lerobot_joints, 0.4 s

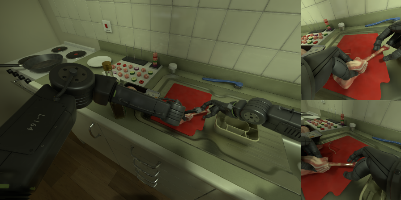R joints 73 78 -87 117 68 -32 63, 506 -249 49, 5 55 -84, 100 -8 0, 30, tips 12 18 104, 20 60 105, 5 61 105, -8 34 55, -18 33 50. L joints 96 4 -113 100 42 -59 134, 497 -152 38, 6 -47 -88, -99 -11 0, 10, tips 13 -20 104, 19 -45 106, 2 -40 105, -11 -39 102, -24 -40 92. Torso joints 747. Base. Head 1 44. Camera 136 -1 491, 72 1 -70, 2 -100 0
{"right_j1.pos": 72.6, "right_j2.pos": 77.9, "right_j3.pos": -87.0, "right_j4.pos": 116.5, "right_j5.pos": 68.4, "right_j6.pos": -31.9, "right_j7.pos": 63.1, "right_grip.pos": 37, "right_thumb_x.pos": 12.3, "right_thumb_y.pos": 18.1, "right_thumb_z.pos": 104.2, "right_index_x.pos": 20.1, "right_index_y.pos": 59.9, "right_index_z.pos": 105.5, "right_middle_x.pos": 5.2, "right_middle_y.pos": 60.7, "right_middle_z.pos": 105.1, "right_ring_x.pos": -8.4, "right_ring_y.pos": 33.7, "right_ring_z.pos": 55.1, "right_little_x.pos": -18.0, "right_little_y.pos": 32.7, "right_little_z.pos": 49.8, "left_j1.pos": 96.5, "left_j2.pos": 3.6, "left_j3.pos": -112.7, "left_j4.pos": 99.7, "left_j5.pos": 42.2, "left_j6.pos": -59.2, "left_j7.pos": 134.3, "left_grip.pos": 12, "left_thumb_x.pos": 12.9, "left_thumb_y.pos": -20.2, "left_thumb_z.pos": 104.5, "left_index_x.pos": 19.1, "left_index_y.pos": -44.8, "left_index_z.pos": 106.3, "left_middle_x.pos": 1.6, "left_middle_y.pos": -40.4, "left_middle_z.pos": 105.2, "left_ring_x.pos": -11.2, "left_ring_y.pos": -39.1, "left_ring_z.pos": 102.2, "left_little_x.pos": -23.9, "left_little_y.pos": -40.0, "left_little_z.pos": 91.9, "t1.pos": 747.4, "forward.pos": 0.0, "left.pos": 0.0, "turn_left.pos": 0.0, "pan.pos": 0.9, "tilt.pos": 44.0}

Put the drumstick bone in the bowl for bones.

{"right_j1.pos": 73.1, "right_j2.pos": 77.3, "right_j3.pos": -86.6, "right_j4.pos": 116.3, "right_j5.pos": 68.9, "right_j6.pos": -32.7, "right_j7.pos": 63.0, "right_grip.pos": 20, "right_thumb_x.pos": 12.3, "right_thumb_y.pos": 23.3, "right_thumb_z.pos": 104.2, "right_index_x.pos": 20.1, "right_index_y.pos": 50.5, "right_index_z.pos": 105.5, "right_middle_x.pos": 5.2, "right_middle_y.pos": 52.7, "right_middle_z.pos": 105.1, "right_ring_x.pos": -8.5, "right_ring_y.pos": 33.4, "right_ring_z.pos": 54.7, "right_little_x.pos": -17.7, "right_little_y.pos": 32.7, "right_little_z.pos": 49.4, "left_j1.pos": 96.5, "left_j2.pos": 3.6, "left_j3.pos": -112.6, "left_j4.pos": 99.8, "left_j5.pos": 42.3, "left_j6.pos": -59.2, "left_j7.pos": 134.3, "left_grip.pos": 0, "left_thumb_x.pos": 16.1, "left_thumb_y.pos": -51.4, "left_thumb_z.pos": 92.8, "left_index_x.pos": 15.4, "left_index_y.pos": -24.2, "left_index_z.pos": 96.5, "left_middle_x.pos": 3.6, "left_middle_y.pos": -32.5, "left_middle_z.pos": 101.2, "left_ring_x.pos": -10.0, "left_ring_y.pos": -35.9, "left_ring_z.pos": 100.6, "left_little_x.pos": -22.7, "left_little_y.pos": -39.4, "left_little_z.pos": 91.7, "t1.pos": 747.4, "forward.pos": 0.0, "left.pos": 0.1, "turn_left.pos": 0.0, "pan.pos": 1.0, "tilt.pos": 44.0}
